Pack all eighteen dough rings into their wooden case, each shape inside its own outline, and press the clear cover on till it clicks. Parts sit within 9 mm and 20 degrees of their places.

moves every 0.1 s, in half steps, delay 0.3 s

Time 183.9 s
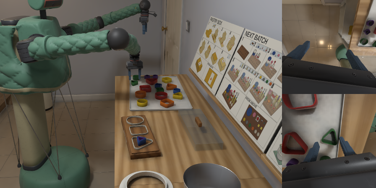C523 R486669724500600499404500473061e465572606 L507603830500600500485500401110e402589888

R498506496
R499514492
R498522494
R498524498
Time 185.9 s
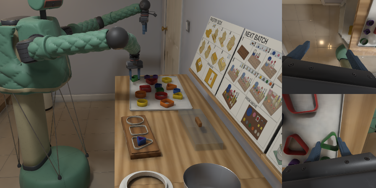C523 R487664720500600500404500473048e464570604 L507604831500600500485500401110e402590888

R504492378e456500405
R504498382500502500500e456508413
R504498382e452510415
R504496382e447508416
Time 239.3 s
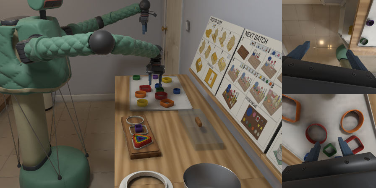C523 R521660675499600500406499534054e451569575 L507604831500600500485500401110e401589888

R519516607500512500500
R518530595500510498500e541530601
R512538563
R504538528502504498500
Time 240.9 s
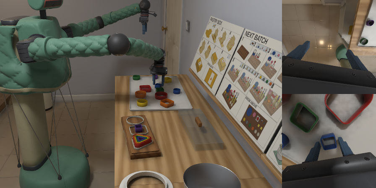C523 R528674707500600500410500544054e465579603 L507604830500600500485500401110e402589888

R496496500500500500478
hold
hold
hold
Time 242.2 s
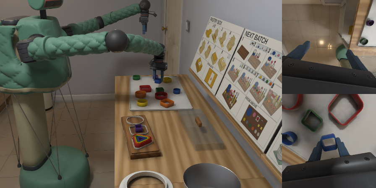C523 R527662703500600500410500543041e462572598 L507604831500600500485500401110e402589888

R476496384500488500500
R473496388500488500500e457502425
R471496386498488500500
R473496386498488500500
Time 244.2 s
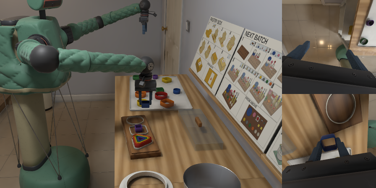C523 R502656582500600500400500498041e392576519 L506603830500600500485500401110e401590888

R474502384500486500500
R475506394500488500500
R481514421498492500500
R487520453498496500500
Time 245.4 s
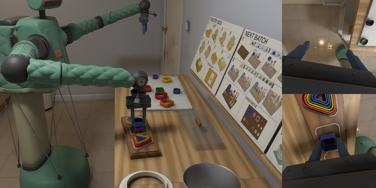C523 R493660543500600500401500483041e373583511 L507603830500600500485500401110e401590888

R498516500
R498520498500498500500
R498520496
R498522498
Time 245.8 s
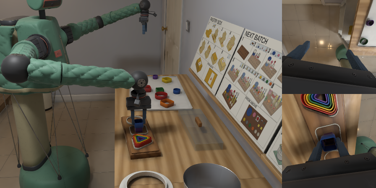C523 R493663543500600500401500483041e373583511 L507603830500600500485500401110e401589888

R498520500
R498514500
R498504500500500500510
R498498500500500500508
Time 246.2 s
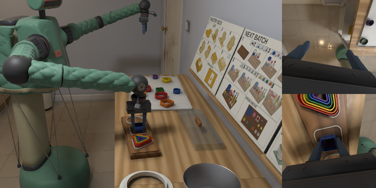C523 R494667543500600500402500483041e374584511 L506603830500600500485500401110e401589888

hold
hold
R498494500
R498478500
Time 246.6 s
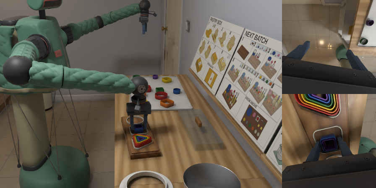C523 R494669543500600500402500483049e374584511 L506603830500600500485500401110e401589888

R499460508
R507454543e525480510
R519462581500500500513e553476520
R525476608500500500500e570476527
R527490614
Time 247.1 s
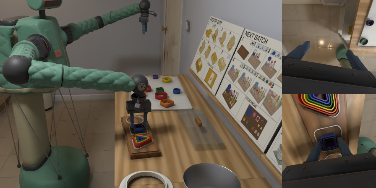C523 R494665544500600500402500483049e374583511 L507603830500600500485500401110e401589888

R527496614
R525498612
R525496614e585488542
R524496616e587486546
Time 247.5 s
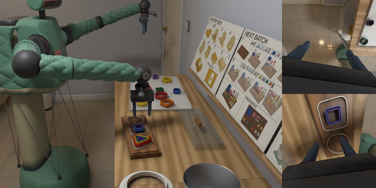C523 R499660566500600499401500483062e388578517 L507604831500600500485500401110e402590888

R525496610e583486548
R527498612e585490552
R527498612e588494558
R527498612e588496562
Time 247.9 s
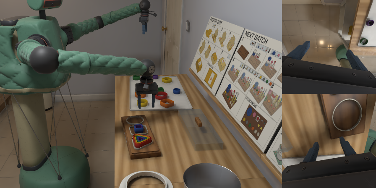C523 R504659587500600499401500483062e399576523 L507603830500600500485500401110e401590888

R525498612e586494566
R525498612e584494570
R525496614
R527496614
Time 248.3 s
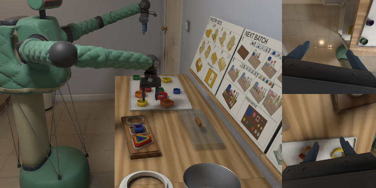C523 R511660614499600499401499483062e419573536 L507604831500600500485500401110e401589888

R527498610
R527498612e578502587
R525498612e574498591
R525496614
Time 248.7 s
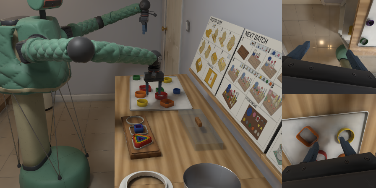C523 R516659635499600499401499483062e431572547 L507604831500600500485500401110e401590888

R525498612
R527502610500502498500
R525516610
R522530598e556528596
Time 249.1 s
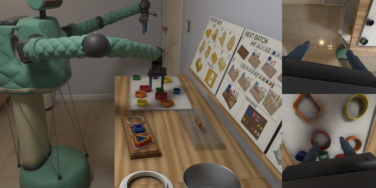C523 R522660659499600499401499483062e445571564 L507604831500600500485500401110e401590888

R514538565e538530567
R504538528e523530540
R498526504
R498506498
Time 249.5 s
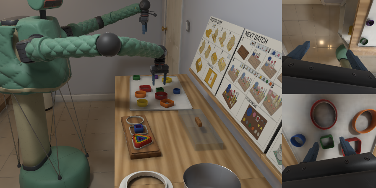C523 R528664684500600499401499484062e458575585 L507604831500600500485500401110e402589888

hold
hold
R500506498
R502516496
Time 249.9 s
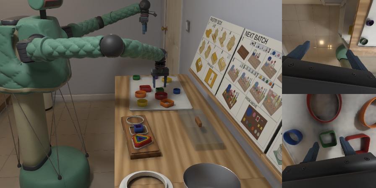C523 R529669685500600499401500484062e459577586 L506603830500600500485500401110e401589888

R502522496
R498524498
R496518500
R496508500
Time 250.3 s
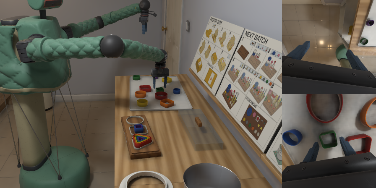C523 R529671686500600499401500484062e459578586 L506604831500600500485500401110e401589888

R498500498
R498498498500500500478
hold
hold
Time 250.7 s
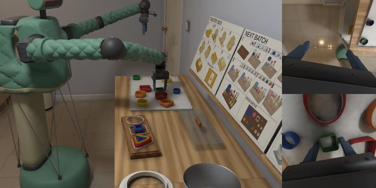C523 R529675685500600499401500484062e459580587 L507603831500600500485500401110e401589888

hold
R498494498
R498478498
R496456496
R493430484
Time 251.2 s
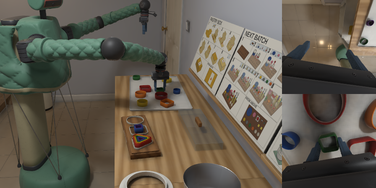C523 R529675685500600499401500484050e459580587 L507604831500600500485500401110e401589888

R488416465e483464477
R482426433e471468454
R474452408e462482435
R473476394e457496427
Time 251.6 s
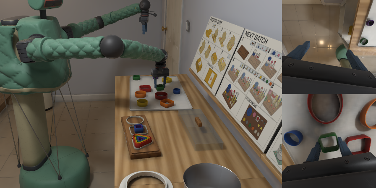C523 R529665683500600499401500484050e456574583 L507604831500600500485500401110e401589888

R471490392e456500431
R471498392
R471496392
R471496394
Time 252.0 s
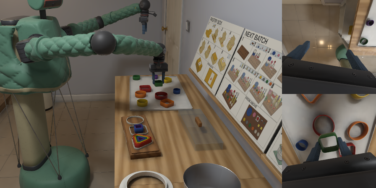C523 R524657665500600500401500484050e446570566 L506603830500600500485500401110e401589888

R471496392e446508436
R471498390e444508438
R469498390e442510440
R469498388e440512442
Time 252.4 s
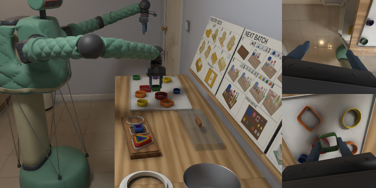C523 R519657645500600500401500484050e436570553 L507603831500600500485500401110e401590888

R471498390e441512448
R473496392e441510452
R471498390e441516454
R469498390e439516456
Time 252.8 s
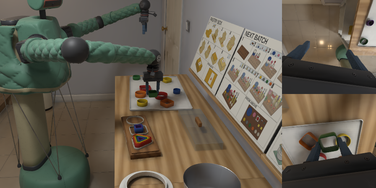C523 R513657619500600500401500484050e418572536 L506603830500600500485500401110e401589888

R469498392e441514460
R471496390e438512462
R471496390e442516466
R471498388e442520468
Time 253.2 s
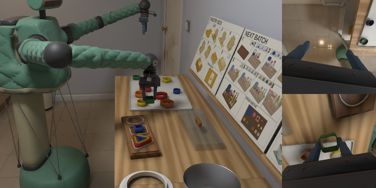C523 R507657597500600500401500484050e403574525 L506603830500600500485500401110e401590888

R471498390e444514472
R471498390500498500500e444514474
R469500392e451518479
R471504392e453516481
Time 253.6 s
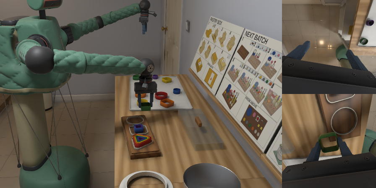C523 R502656577500600500401500484050e392577519 L506603830500600500485500401110e401590888

R473508398e461514485
R479514426
R487518457
R495512482
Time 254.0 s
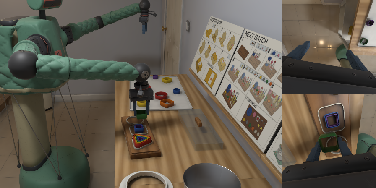C523 R496657551500600500402500483050e375580512 L506603830500600500485500401110e401589888

hold
hold
hold
R496502500
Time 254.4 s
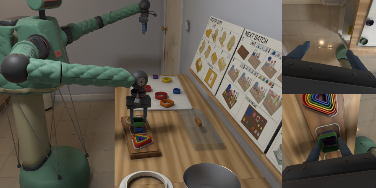C523 R493660543500600500402500483050e373582511 L506603830500600500485500401110e401590888

R498506500
R498512500
R498516500
R498520498
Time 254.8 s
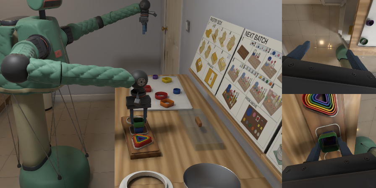C523 R493661543500600500401500483050e373582511 L507603830500600500485500401110e402590888

R498520498
R498520500
R496518500
R496512500
